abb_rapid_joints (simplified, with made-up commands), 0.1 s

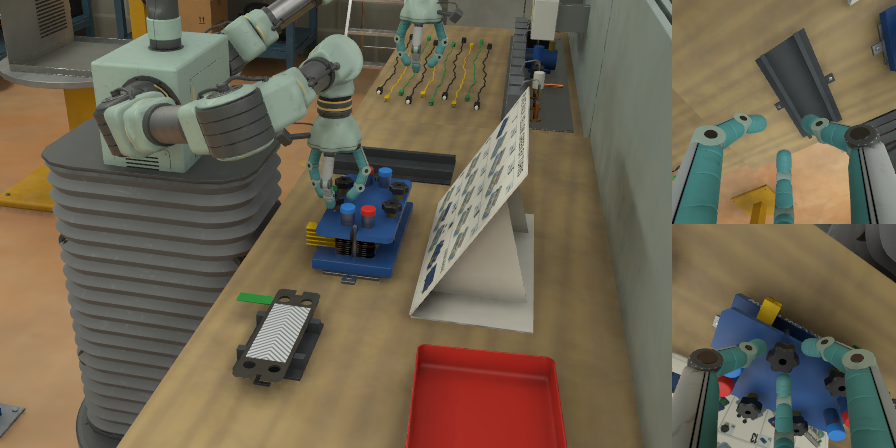R joints 111 41 -92 120 -111 115 133, 408 -174 107, 2 -4 -100, 3 100 -4, 44, tips 0 -30 146, 26 15 146, -26 15 147. L joints 127 41 -103 86 -110 130 -92, 492 265 237, 0 0 -100, 0 -100 0, 44, tips 0 30 147, 26 -15 146, -26 -15 146. Torso joints 248. Base. Camera 684 -1395 692, -19 87 -46, 97 22 1
T_ROB_R: MoveAbsJ [110.5,40.5,-92.2,120.0,-111.1,115.2,132.6], v10, fine, tool0;
T_ROB_R: g_MoveTo 43.8;
T_ROB_R: Set_thumb [0.0,-29.7,146.4];
T_ROB_R: Set_index [26.1,14.9,146.5];
T_ROB_R: Set_middle [-26.0,15.0,146.5];
T_ROB_L: MoveAbsJ [127.3,41.0,-103.3,85.8,-110.3,130.4,-92.5], v10, fine, tool0;
T_ROB_L: g_MoveTo 43.6;
T_ROB_L: Set_thumb [0.0,29.9,146.7];
T_ROB_L: Set_index [25.8,-15.0,146.4];
T_ROB_L: Set_middle [-25.6,-14.8,146.4];
Set_torso [248.2];
Set_base [0.0,0.0,0.0];

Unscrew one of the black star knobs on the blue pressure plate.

T_ROB_R: MoveAbsJ [110.5,40.6,-92.2,120.3,-111.3,115.1,133.1], v20, fine, tool0;
T_ROB_R: g_MoveTo 42.6;
T_ROB_R: Set_thumb [0.0,-27.8,146.4];
T_ROB_R: Set_index [24.6,13.9,146.4];
T_ROB_R: Set_middle [-24.0,14.0,146.5];
T_ROB_L: g_MoveTo 44.0;
T_ROB_L: Set_thumb [0.0,30.1,146.7];
T_ROB_L: Set_index [26.2,-15.1,146.5];
T_ROB_L: Set_middle [-25.5,-15.3,146.5];
Set_base [-0.1,0.0,0.0];
